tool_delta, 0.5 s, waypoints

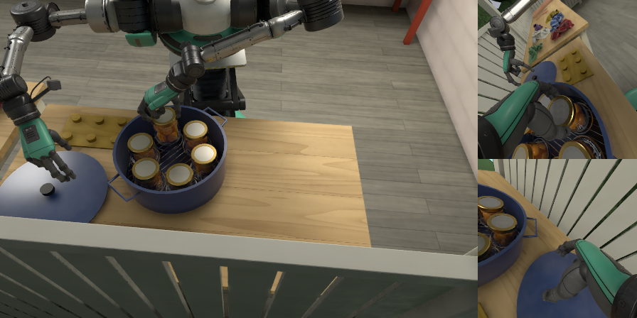R -444 725 517, 23 97 8, 32 0 -95, 87, tips 15 -4 124, 23 98 125, 6 98 126, -10 40 66, -22 39 59. L -208 704 673, 0 100 1, 99 0 11, 66, tips 15 -5 124, 23 -86 125, 6 -86 125, -10 -43 56, -22 -41 51. Base. Camera 854, 2 81 59, 100 -2 0

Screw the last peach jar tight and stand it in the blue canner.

R407502532498473511499t500500500i500500500r500500499l500500500 L500501498500500499485t502456491i498520498m500523494r500500500l500500500 B500500500
